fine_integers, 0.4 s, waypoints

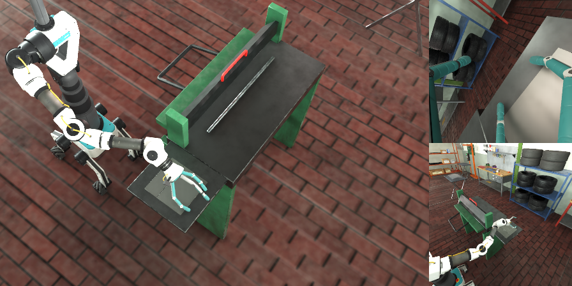R 988 -98 946, 85 4 -53, -53 -3 -85, 126, tips 0 -70 199, 60 35 200, -60 35 200. Base. Camera 1444 -663 2746, -28 40 -87, 77 63 4
98815,-9781,94630,-16423,15533,-8684,12627,0,-6984,19919,5991,3482,19952,-6016,3475,19954,0,0,0

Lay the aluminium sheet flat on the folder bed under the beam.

98882,-9735,93556,-16425,15533,-8683,12667,0,-7071,19946,6076,3522,19951,-6022,3492,19936,-11,2,-2
